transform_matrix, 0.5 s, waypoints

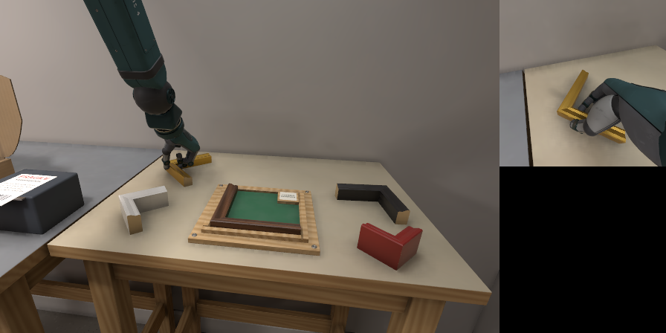R 696 96 24, 11 50 -86, 77 -58 -25, 11, tips 16 29 125, 15 65 125, 6 43 74. Camera 98 -302 296, 89 28 -36, 31 -95 2
matrix: 0.625 0.774 0.106 0.696 0.637 -0.583 0.504 0.096 0.452 -0.247 -0.857 0.024; gripper: 0.011; thumb: 0.016 0.029 0.125; index: 0.015 0.065 0.125; middle: 0.006 0.043 0.074

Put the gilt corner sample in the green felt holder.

matrix: 0.487 0.870 -0.075 0.688 0.823 -0.428 0.373 0.090 0.293 -0.243 -0.925 0.025; gripper: 0.000; thumb: 0.016 0.034 0.124; index: 0.016 0.061 0.124; middle: 0.006 0.044 0.068
